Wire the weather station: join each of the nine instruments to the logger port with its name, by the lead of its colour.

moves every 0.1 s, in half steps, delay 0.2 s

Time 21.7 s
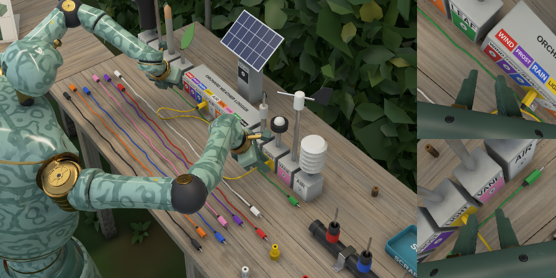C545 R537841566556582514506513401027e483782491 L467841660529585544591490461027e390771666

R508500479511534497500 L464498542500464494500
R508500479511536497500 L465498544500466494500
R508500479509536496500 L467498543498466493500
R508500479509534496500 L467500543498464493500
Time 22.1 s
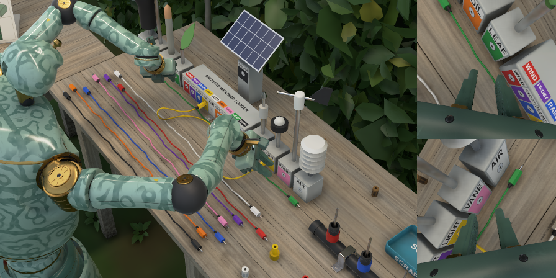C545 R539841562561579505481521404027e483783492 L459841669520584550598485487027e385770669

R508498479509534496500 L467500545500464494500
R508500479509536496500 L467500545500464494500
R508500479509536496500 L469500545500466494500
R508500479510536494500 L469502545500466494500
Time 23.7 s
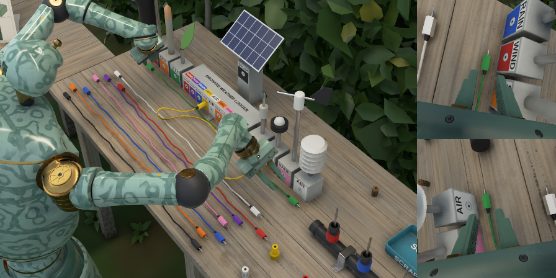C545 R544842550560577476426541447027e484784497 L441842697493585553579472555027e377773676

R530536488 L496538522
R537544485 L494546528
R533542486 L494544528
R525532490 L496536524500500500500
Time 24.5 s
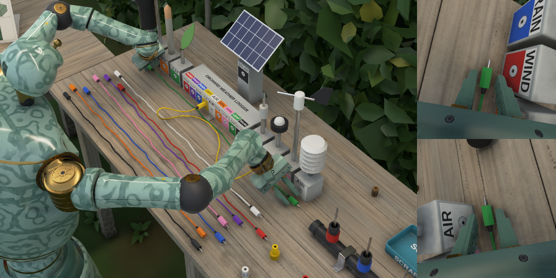C545 R554855546559577476426540447027e485792500 L440856705493585552579473555027e377782678

hold
R502502501500500500481 L500502500500500500481
hold
hold
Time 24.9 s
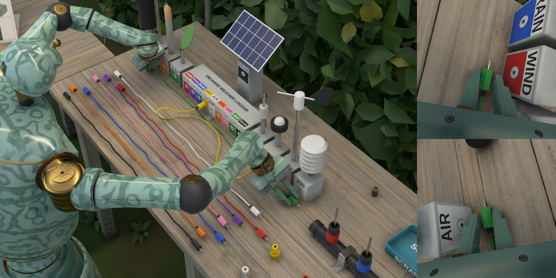C545 R554856546559577475426540447019e485793500 L440856705493585552579473555019e377782678

hold
R494492498 L497490497
R485482496500496500500 L492480492500502500500
R466468497498490499500 L483466479499510502500
R446462500496484501500 L472460465501518502500
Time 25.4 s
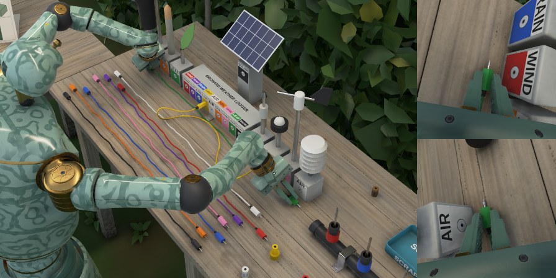C545 R554855546559577475426540447013e485793500 L440856705493585552579473555013e377782679

R428462505493476502500 L465462453501526504500
R416468512491468502500 L463468448500532506500
R414472520489464501500 L467472447500534508500
R418476525489464503500e493488488 L473476449500536508500e465480505
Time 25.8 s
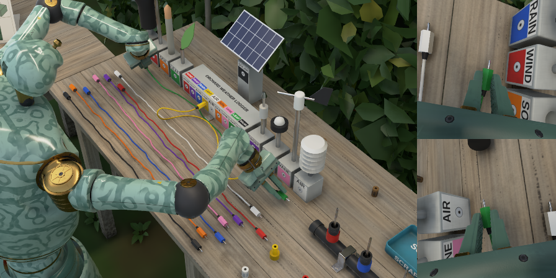C545 R543848546562576481433539437013e483788491 L435848699498584554586474544013e370775680

R427480530489466503500e494478492 L482480453500536508500e470486504
R433482533489464503500 L486482459502536509500
R437486539489464503500 L492486462502538507500
R443488542489464501500 L497488466500538506500
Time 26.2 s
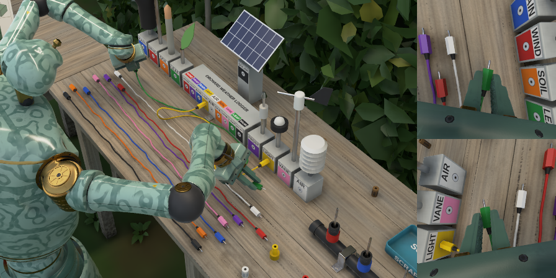C545 R526843551565575492452532418013e481783486 L429843688508584553596479519013e361770682

R445488547489464501500 L502490469500536508500
R451490549489464503500 L506492472500536508500
R456494552489464503500 L513492475500536506500
R462496556489464501500 L517496478500536506500
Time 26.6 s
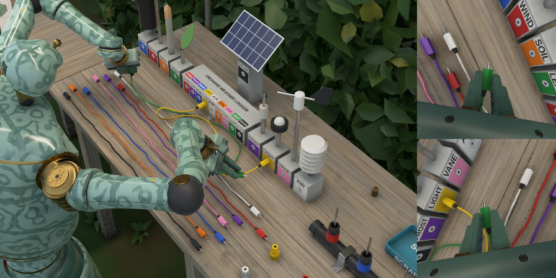C545 R513840560565576503476524406013e481779489 L428841680518584551598484492013e358767682

R465496559489464501500 L519498483502538507500
R468498562491464502500 L523500486502538507500
R474500565491464502500 L528502487500536506500
R479504567489464503500 L534504491500536506500
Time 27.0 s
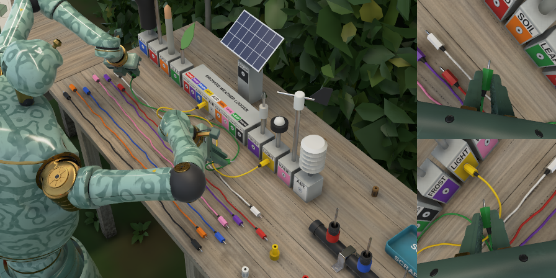C545 R505839573562577514503515401013e483777497 L432840676526585545593490464013e357767682

R486506573489464503500 L540506497500538506500
R491508576491464502500 L546510500500538506500
R498512581491464502500 L553514504501536504500
R506516583491464502500 L559516510503534505500
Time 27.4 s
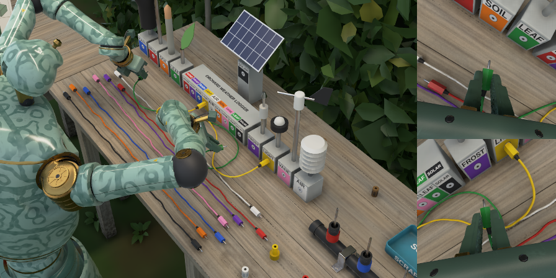C545 R500840588555580523529507405013e484776507 L439841674533587537580495440013e359768681

R511520574492470500500 L556520515501528504500
R514522560494478500500 L548522515501522502500
R514518539498488499500 L532520511502514501500
R512514518500496500500 L516516509
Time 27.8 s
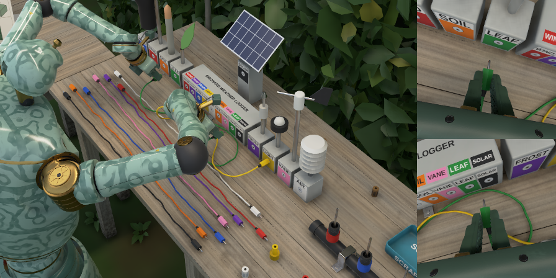C545 R501844605548583530552501415013e484779519 L452845676537588529562499422013e366771681

R507506504 L505508504
L500500500500500500500
hold
hold
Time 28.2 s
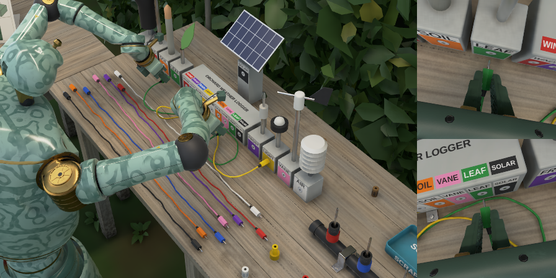C545 R504847611546583532557500418013e484781524 L457849678539588527557500418013e370774680

R505506504500498500500 L505502504
R510510507 L510506507500502500500
R510506507500498500500 L510506507
R509500507 L509502507
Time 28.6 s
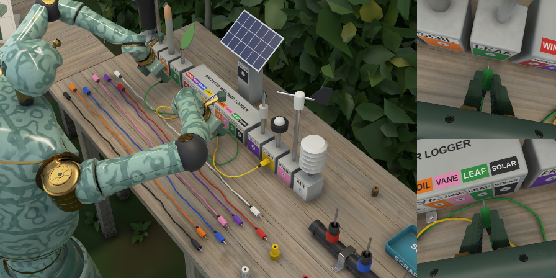C545 R505848611545583532558500418013e484782524 L457849678539588527557500418013e370775680

R509498507 L510498509
R510498507 L510498507
L507498504
hold
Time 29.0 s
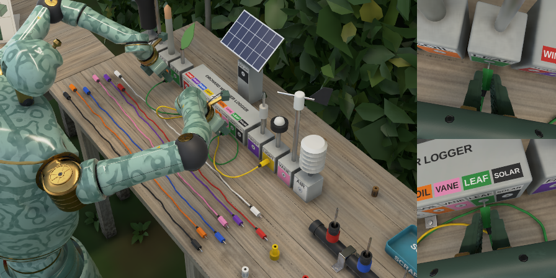C545 R507849613545583532558500419013e484783526 L460850680539588526556500417013e372776680

L503498503
hold
R505498504 L505498504
R512498508 L512498508
R521500514 L519498514
R524500517 L522498517
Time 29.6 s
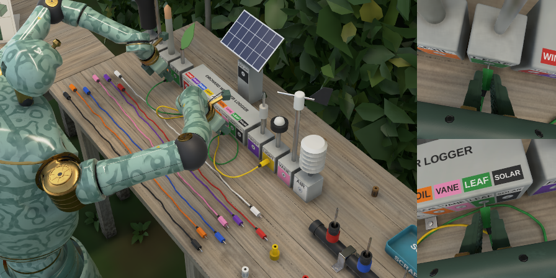C545 R507849613544584532558500419013e484783526 L460850680538589526556500417013e372776679

R528500520 L526498520
R526500518 L524498517
R517498513 L519498514
R507498504 L507498506
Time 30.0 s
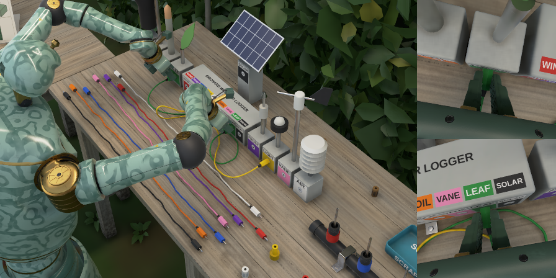C545 R509849615543585531558500419014e483784528 L462850681537590525556500417013e375777678

R497498497 L497498497
R495498496 L495498496
R495498496 L495498496501500498500
hold
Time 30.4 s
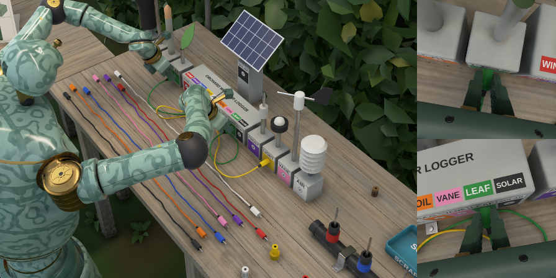C545 R509849615545584532558500419013e484783527 L462850681538589526556500417013e373776679

hold
R497498497500500500514 L497498497500500500514
hold
hold
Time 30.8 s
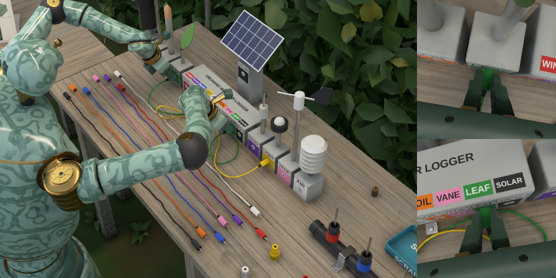C545 R509849614545583532558500419013e484783527 L462850681539588526556500417016e373776679

hold
R495494496 L497492497
R490484493 L491482493
R485472486500504500500 L483470493500496500500
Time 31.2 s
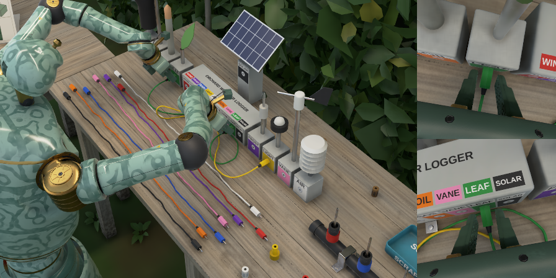C545 R509849614545583532558500419027e484783527 L461850681539588526556500417027e373776679

R483466479500508500500 L473462499500490500500
R486470475502516501500 L463468506500484500500
R493480473501526502500 L457480519500476500500
R500490471499532502500 L457490529499468502500
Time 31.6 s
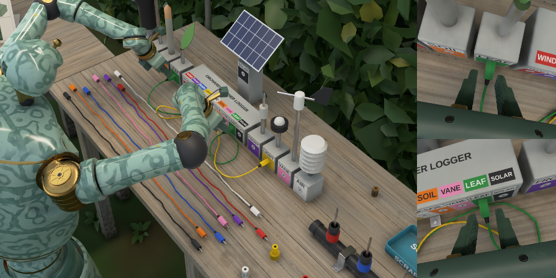C545 R506843611546583530555500416027e483779524 L457843680538588528560500420027e370773680

R504496470499534502500 L455496533499464502500
R504498470499536502500 L455496533500466500500
R502498469499536502500 L453498535500464500500
R502498471499536502500 L453498535500464500500e479502507
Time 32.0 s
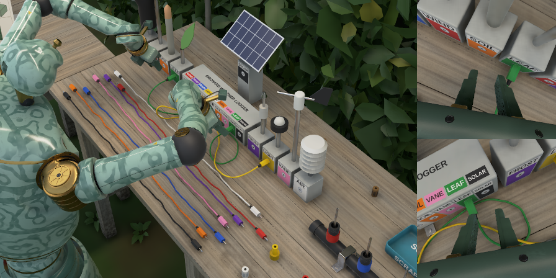C545 R506841604551584519533502406027e483776524 L447841687530589536577500437027e364770681

R504500470501536502500 L454500533499464502500e479508509
R502500469501536502500 L454500533501464502500
R502498469499536502500 L453498535502464501500
R502498469499536502500 L452498532500464500500
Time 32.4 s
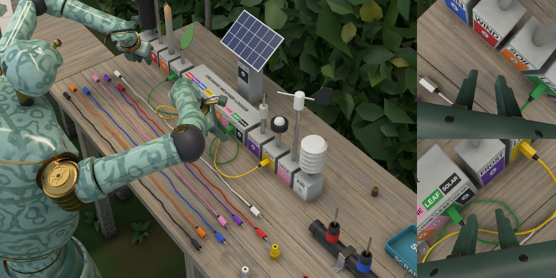C545 R506841598553585505506502400027e482775525 L437842695519589542592500460027e359770682

R500500471499536502500 L452500532500464500500
R500500471499536502500 L454498533501466502500e481510507
R502500469501536502500 L454498533501466502500e479514509
R500500469501536502500 L452500532500464500500e482508505
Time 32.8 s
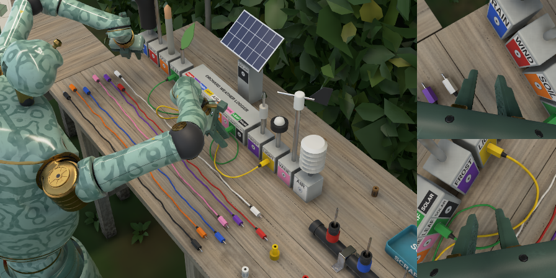C545 R507841592550586491479502402027e482774527 L427841702507588546599500486027e355770683

R500500469499536502500 L452502532500464500500e486508505
R500500471499534502500 L452500530500464500500
R499498473499534502500 L452500530500464500500
R500498471501536502500 L452498530502464501500
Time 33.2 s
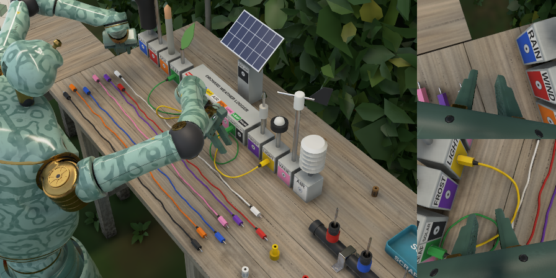C545 R507842585545587478453502412027e482774527 L417842709494589546599500513027e351773685

R500500471501536502500 L454500531501464502500
R500502471499536502500 L454502531499466502500e488512505
R499502473499534502500 L455502527500468500500e481518507
R498500479499528502500 L463500523500472500500
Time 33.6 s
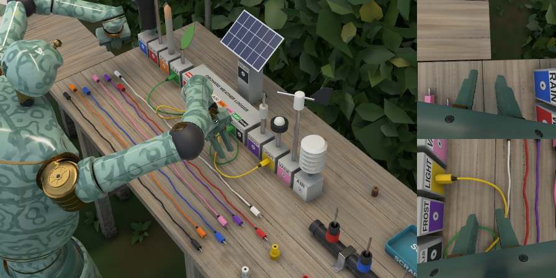C545 R507842579536588468431502428027e482774527 L407842716481588543592500539027e348774686

R498500485499520502500 L475500516500480500500
R499500489499510502500 L485500508502488501500
R499500496500504500500
L498498499500500500500
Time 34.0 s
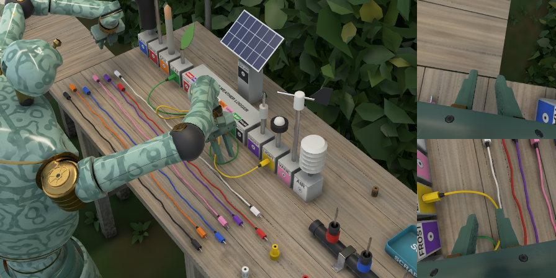C545 R507842575527588462419500442027e482775527 L400842721474589538583500556027e345776687

hold
hold
B499497500
B498487501
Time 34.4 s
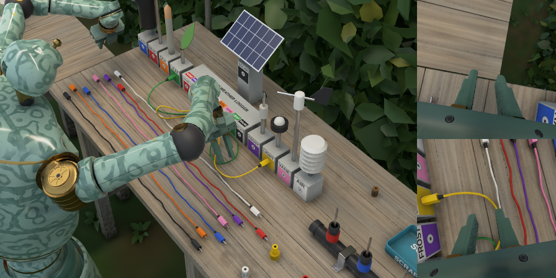C545 R507842575527588461418500443027e482775526 L400842721473588538583500556027e345776687

B495474502
B493462504
B491454504
B491450504
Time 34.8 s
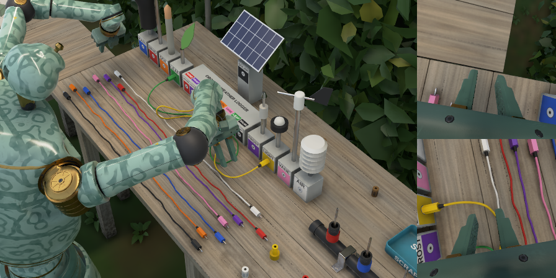C545 R510842569527588461418500442027e484775522 L402843714473589538582500557027e347776681

B491451504
B492456504
B493464504
B495476503
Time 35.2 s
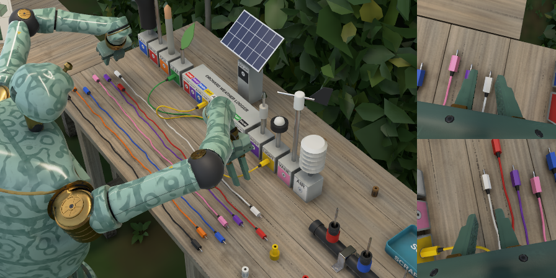C545 R519842550528588462419500441027e493775504 L409842695473588538582500558027e354776662

B498489501
hold
hold
hold
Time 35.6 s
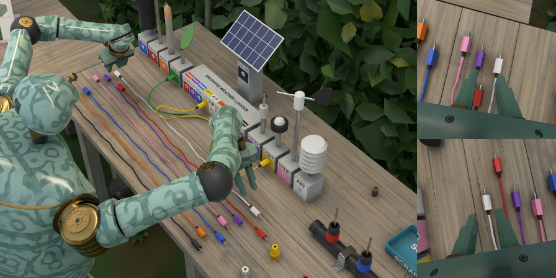C545 R522842543528588462420500441027e498775494 L411842687473588538581500558027e357776651

hold
hold
hold
R504512495 L504512509
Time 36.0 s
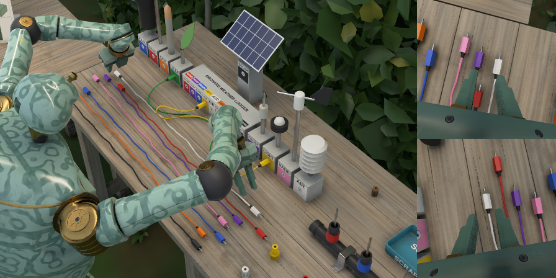C545 R522842543528588462420500441027e498775495 L411842687473588538581500558027e357776652

R508526488 L509526519
R511542482500502500500 L513540528
R514550481 L510548532
R514548481 L501548527
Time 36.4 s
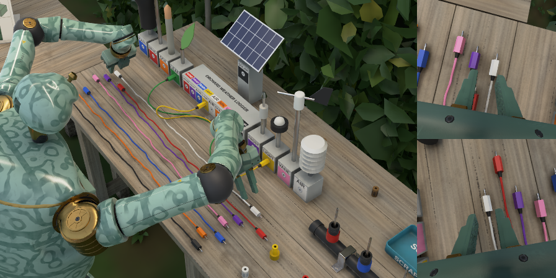C545 R523846542528588462419500441027e499777494 L413846690472588538581500558027e359778652

R511538482 L492540521
R506526487 L490526512
R505514491 L492514506
R502506494
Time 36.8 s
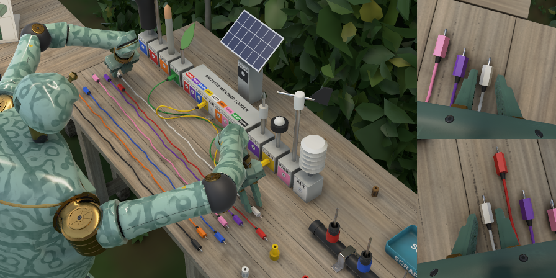C545 R526856538528588462419500442027e500783492 L413856696472588538581501558027e363784653

R501502498 L498500499
hold
R498498499500500500473 L500500500500500500473
hold
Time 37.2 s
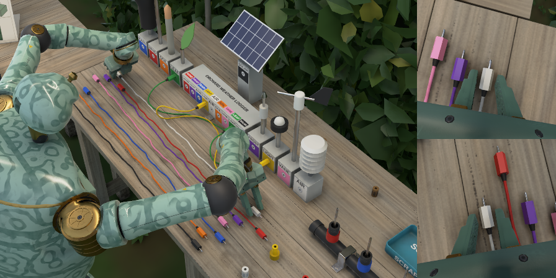C545 R526857537528588462419500441027e501784491 L412857696473588538581500558027e362785653

hold
hold
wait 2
R500488500 L499490496
R499478498500498500500 L502478492501504498500
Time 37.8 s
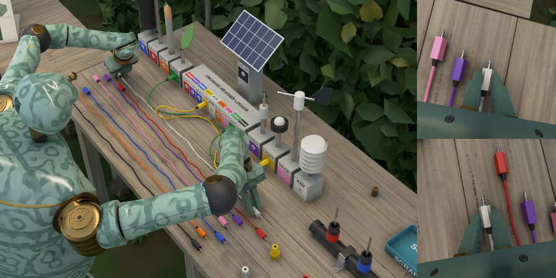C545 R526857537528588462419500441016e501784491 L412857696473588538581500558015e363785653

R497468495500490500500 L507466481501510498500
R496464493500482500500 L513458466500516500500
R495466488500474500500 L522460450500526500500
R494472486500468500500 L529466440500532500500
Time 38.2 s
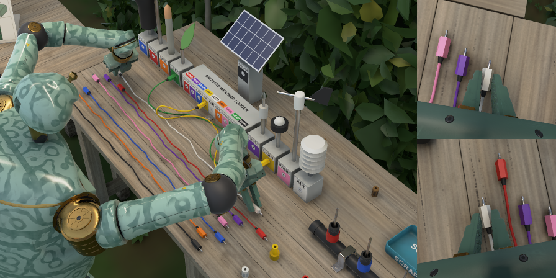C545 R526852537530588463422500437016e500781490 L414852693475589539584499554015e361783653

R495476486500466500500 L537470433500536500500
R499480489500464500500 L541474435500538500500
R504484493500464500500 L544478438500538500500
R506484493500464500500 L548482439500536500500
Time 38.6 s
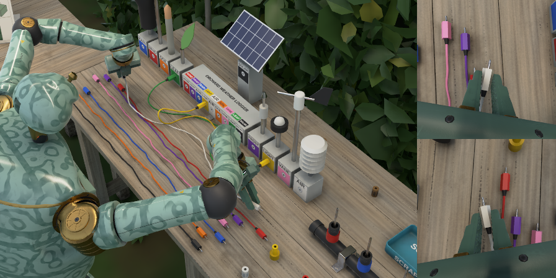C545 R525847534538588472440500420016e500776482 L420845680486588545595499531015e358777652

R509486496500464500500 L550486439498536499500
R511490499500464500500 L551486442498538499500
R512490501500464500500 L555488443500538500500
R514490502500464500500 L557492443500536500500
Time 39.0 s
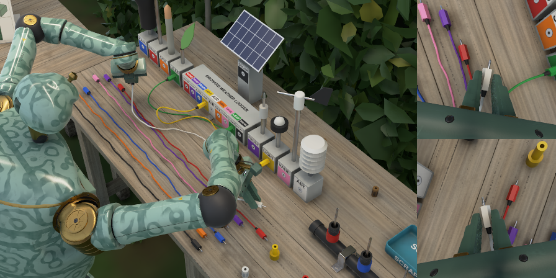C545 R527844533544588483464500407016e500774474 L431842667499588547600500503015e362774651

R518494503500462500500 L561494446500536500500
R517496505500462500500 L562496449498538499500
R521496508500464500500 L564498449498538499500
R522498510500464500500 L566500450501538498500
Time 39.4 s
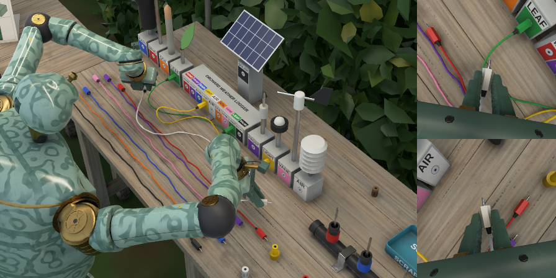C545 R530842534548588496492500400016e499774467 L444840655511588546597500475015e369772649

R524500511500464500500 L568502450501538498500
R525502513500464500500 L569504453500536500500
R529504514500464500500 L574508456500536500500
R533508517502462499500 L576512457499538498500
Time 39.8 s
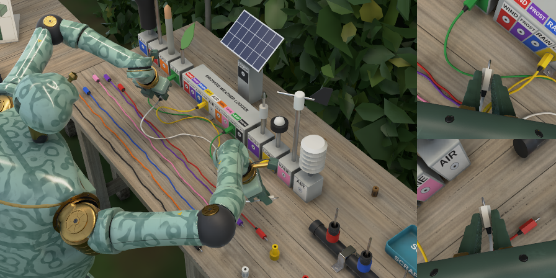C545 R536842536547588509519500402016e499776462 L459841644524588540586500449015e378773646

R536510520502462499500 L580514460499538498500
R538512521500466500500 L580518466501536498500
R538516521500472500500 L573522477501530498500
R532520519500478500500 L560526486501522498500
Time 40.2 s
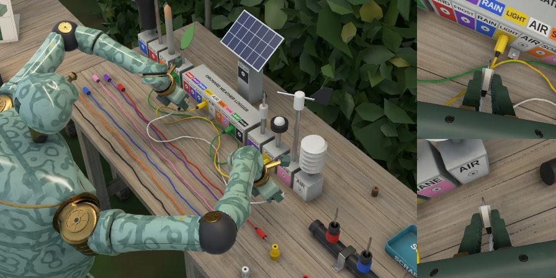C545 R543844540543588522546500411016e499779460 L476844635534589532568500427015e390776643

R523518515501486498500 L538522496501512498500
R514514510 L520514501
L505506504500502500500
R499500502500500500500
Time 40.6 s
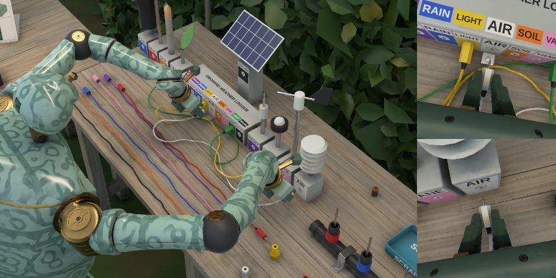C545 R550849544539588528558500419016e500783464 L487849632538588527558500418015e399781638

hold
hold
R508504502 L509504507
R515508506500498500500 L517508513
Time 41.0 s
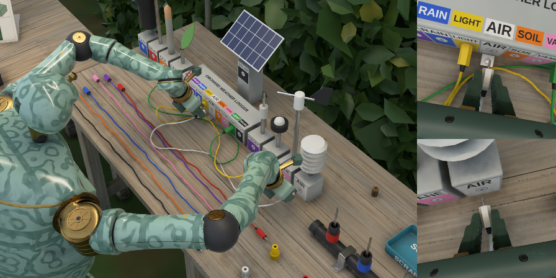C545 R550849545539588528558500419016e501783465 L488849632538588527557500418015e399782638

R514506510 L515508513
R510500507 L510502509501498498500
R509496507 L509496507
R510498507 L510498507
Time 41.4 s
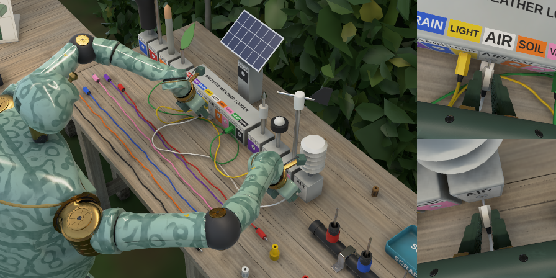C545 R553851546539588528559500419016e501784467 L491851635538589527557500418015e401784637

R509500507 L509500507500500500500
hold
hold
hold
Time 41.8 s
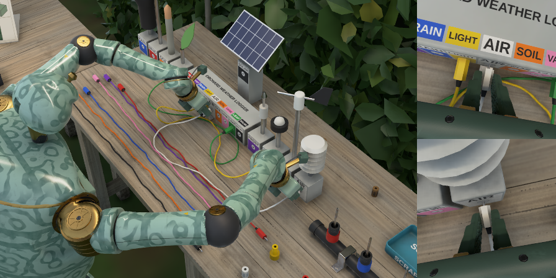C545 R555850547539588528559500419016e501785469 L492851636538588527557500418015e402784636

R509500507 L510500509
R517500513 L517500513
R524500517 L522500519
R528502520 L526500520
R523500515 L522500517
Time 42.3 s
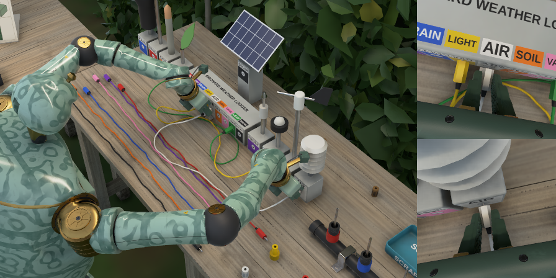C545 R555850548538588528559500419016e502785471 L493851636538589526557500418015e403785635

R521500514 L520500516
R509500505 L509500507
R499500498 L498500499
R497500497 L496500499
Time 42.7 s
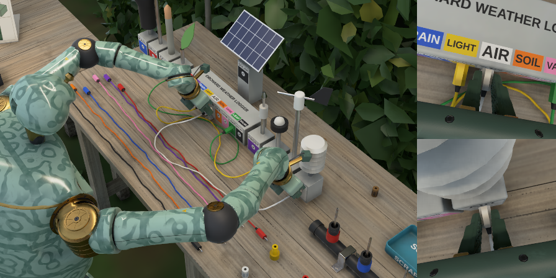C545 R556850548537589527558500419016e502786473 L494851637537589526558500418015e405786634

hold
R498500499 L498500499
hold
R498500499500500500512 L498500499500500500512
